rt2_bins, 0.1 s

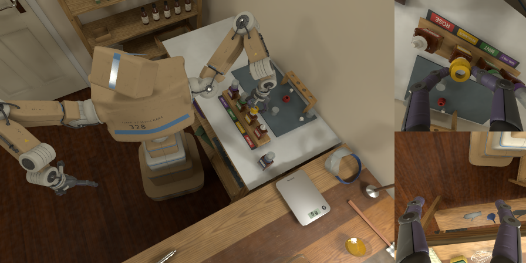R 301 -363 185, 0 0 -100, 0 100 0, 126, tips 0 -74 146, 0 74 147. L 113 517 172, 0 0 -100, -74 -67 0, 34, tips 0 26 145, 0 -25 146. Base. Camera 617 96 1145, -42 10 -90, 25 97 -1

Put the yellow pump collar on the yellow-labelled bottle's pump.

0 128 128 128 128 128 128 0 128 128 128 128 128 128 127 129 125 128 128 128 217 128 128 128 128 129 127 128 128 128
